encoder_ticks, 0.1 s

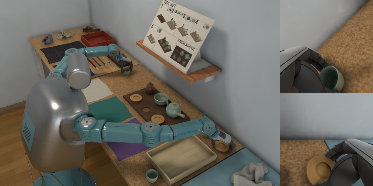R joints 117 46 -96 33 81 -52 44, 774 -569 22, 20 16 -97, 67 -75 1, 72, tips 15 8 124, 21 95 126, 4 94 125. L joints 119 53 -91 80 75 -62 31, 729 352 39, 0 1 -100, -100 0 0, 51, tips 15 -11 124, 21 -78 126, 4 -76 125. Torso joints 59. Base. Camera -155 -1162 1098, 45 67 -59, 84 -55 1
3381,2576,951,2423,2973,1458,2551,72,15,8,124,21,95,126,4,94,125,3406,2655,1013,2958,2898,1344,2396,51,15,-11,124,21,-78,126,4,-76,125,59,0,0,2048

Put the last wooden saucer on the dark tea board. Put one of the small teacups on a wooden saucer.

3381,2576,951,2424,2973,1458,2551,57,16,19,124,21,89,126,4,90,125,3407,2655,1013,2958,2898,1344,2396,35,16,-22,123,21,-72,125,4,-76,124,59,0,0,2048
